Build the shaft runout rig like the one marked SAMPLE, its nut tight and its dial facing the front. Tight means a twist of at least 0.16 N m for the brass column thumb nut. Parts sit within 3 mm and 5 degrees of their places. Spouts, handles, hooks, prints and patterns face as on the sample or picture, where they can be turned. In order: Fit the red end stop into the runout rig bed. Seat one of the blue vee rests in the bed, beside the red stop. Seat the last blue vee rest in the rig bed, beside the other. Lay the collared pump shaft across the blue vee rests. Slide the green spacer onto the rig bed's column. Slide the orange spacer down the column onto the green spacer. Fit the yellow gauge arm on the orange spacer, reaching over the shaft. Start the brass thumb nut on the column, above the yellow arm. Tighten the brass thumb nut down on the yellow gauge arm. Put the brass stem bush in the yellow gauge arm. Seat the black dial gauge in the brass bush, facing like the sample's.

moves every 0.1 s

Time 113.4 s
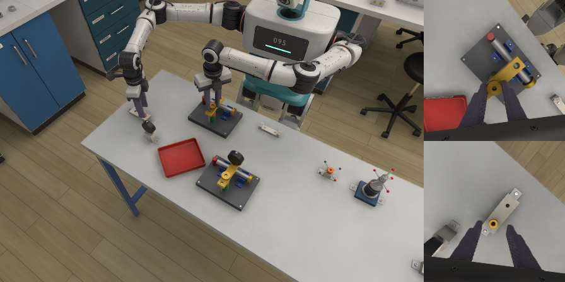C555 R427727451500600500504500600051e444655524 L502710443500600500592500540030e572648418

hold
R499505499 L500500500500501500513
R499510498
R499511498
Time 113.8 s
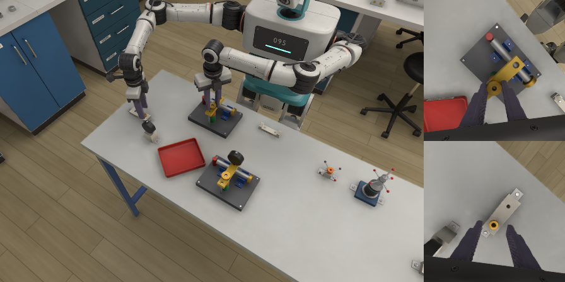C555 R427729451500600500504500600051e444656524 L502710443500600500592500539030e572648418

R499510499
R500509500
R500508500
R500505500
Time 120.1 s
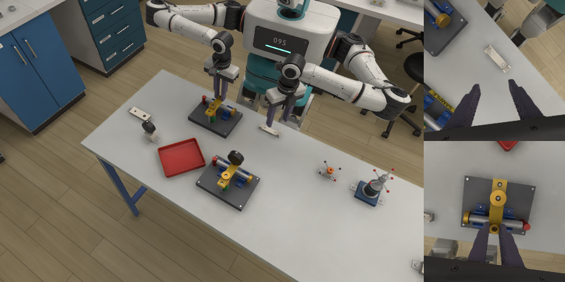C555 R510712457500600500416500554020e449644501 L563706420500600500592500538060e632651393

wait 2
R500502500
R500501500500500500513
R500500500e500496501
hold
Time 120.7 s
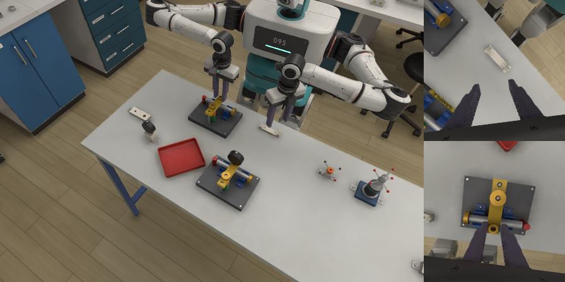C555 R510712457499600500416500554033e449644501 L563706420500600500592500538060e632650393

hold
hold
hold
R500492500
R498483500
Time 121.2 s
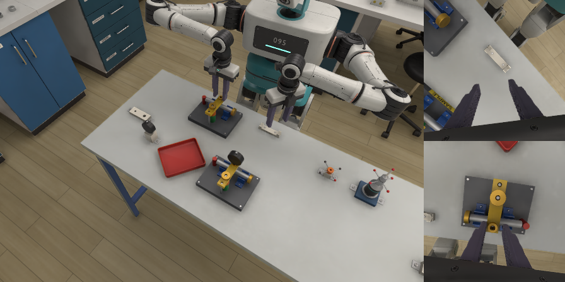C555 R510709457500600500416500554033e449643501 L563707420500600500592500538060e632650393

R491473496
R481468491501500500540
R467472484501500500540
R457480480500500500540
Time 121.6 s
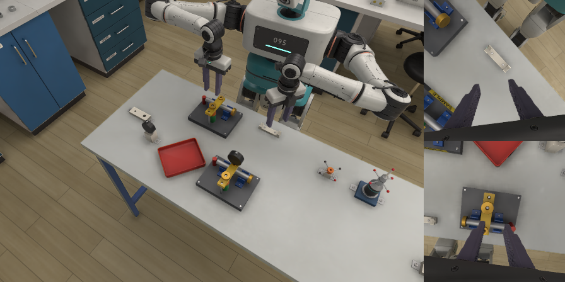C555 R499697452500600500416500554050e449640505 L563707420500600500592500538060e632650393

R452487478500500500540e497502512
R450492477500500500523e498502507
R449496476e498505503
R449500476e499505499
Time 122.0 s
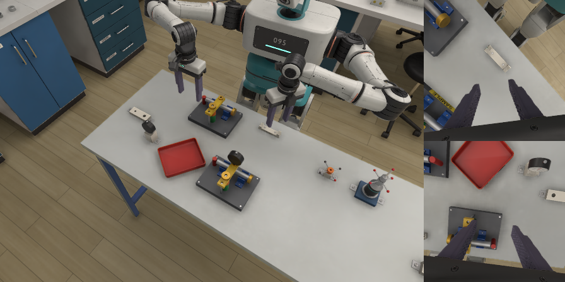C555 R477694442501600501416501554077e447642509 L563707420500600500592500538060e632650393

R449501476e501502494
R449502476
R449504476
R450507476
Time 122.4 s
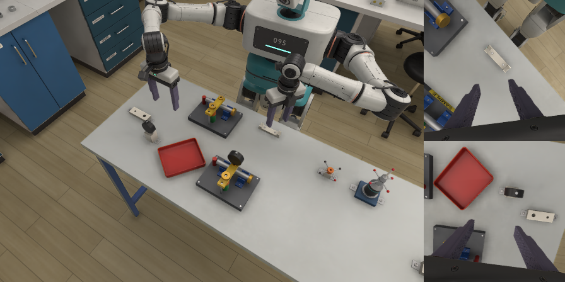C555 R455695431501600501416501554084e448643505 L563707420500600500592500538060e632650393

R454510477
R459514479
R470518485
R482521491
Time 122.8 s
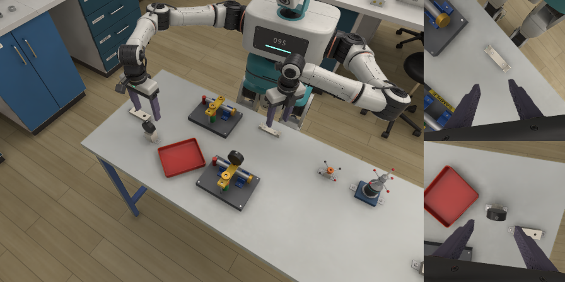C555 R440701424501600501416501554084e450646498 L563707420500600500592500538060e632650393

R492518495
R498512498
R501506500
R500502500
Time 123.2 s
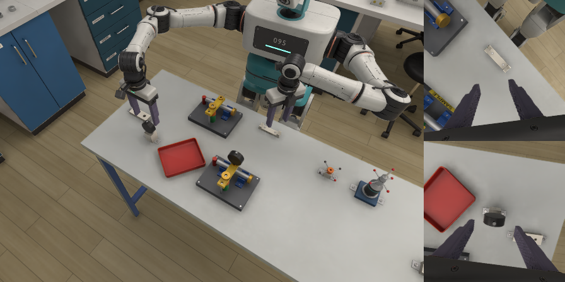C555 R439706424500600500416500554084e450648497 L563707420500600500592500538060e632650393

hold
hold
R500513498
R500526497
R499530497
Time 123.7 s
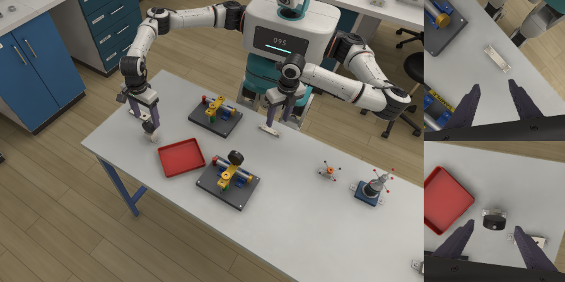C555 R439709423500600500416500554084e450650497 L563707420500600500592500538060e632651393

R499526498
R500518499
R500510500
R500505501
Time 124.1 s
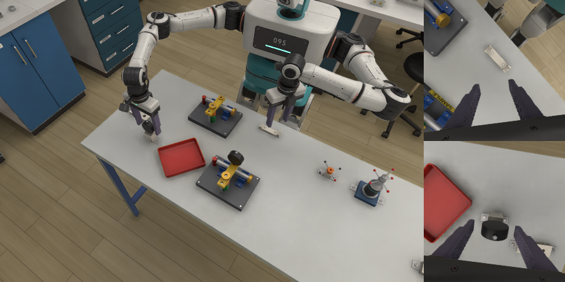C555 R438719422500600500416500554084e449654497 L563707420500600500592500538060e632651393

hold
hold
R500499499500500501460
R500499499500500501460
